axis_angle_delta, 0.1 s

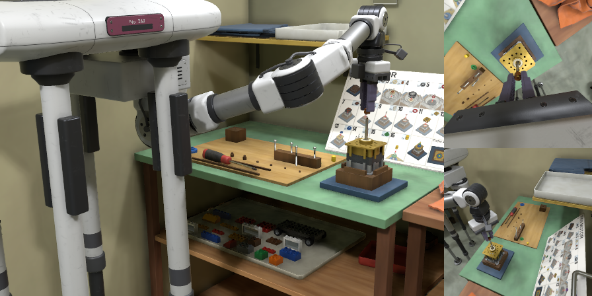R 664 -329 1006, 0 0 -100, -47 -88 0, 15. Base. Camera -696 -983 1309, 73 62 -27, 64 -77 -2

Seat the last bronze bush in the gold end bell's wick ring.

position: 0.0 0.0 -0.3; gripper: 0.0
base: 0.0 0.0 0.0
